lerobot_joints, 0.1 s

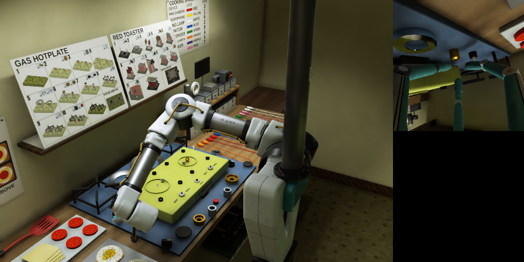R joints 106 -6 -123 95 -121 97 -87, 585 0 54, 71 -46 -53, 70 40 60, 29, tips 0 -21 199, 17 10 199, -18 10 199. Torso joints 341. Base. Camera -216 776 914, 48 -76 -44, -85 -53 -1
{"j1.pos": 106.1, "j2.pos": -5.9, "j3.pos": -122.7, "j4.pos": 95.3, "j5.pos": -121.0, "j6.pos": 96.8, "j7.pos": -87.4, "grip.pos": 16, "thumb_x.pos": 0.0, "thumb_y.pos": -21.3, "thumb_z.pos": 199.4, "index_x.pos": 17.4, "index_y.pos": 10.2, "index_z.pos": 199.4, "middle_x.pos": -18.1, "middle_y.pos": 10.2, "middle_z.pos": 199.3, "t1.pos": 341.2, "forward.pos": 0.0, "left.pos": 0.0, "turn_left.pos": 0.0}

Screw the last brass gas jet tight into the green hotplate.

{"j1.pos": 107.4, "j2.pos": 1.2, "j3.pos": -117.7, "j4.pos": 95.9, "j5.pos": -115.8, "j6.pos": 90.9, "j7.pos": -92.1, "grip.pos": 17, "thumb_x.pos": 0.0, "thumb_y.pos": -21.6, "thumb_z.pos": 199.5, "index_x.pos": 18.1, "index_y.pos": 10.4, "index_z.pos": 199.6, "middle_x.pos": -18.8, "middle_y.pos": 10.5, "middle_z.pos": 199.4, "t1.pos": 341.3, "forward.pos": 0.0, "left.pos": -0.1, "turn_left.pos": 0.0}
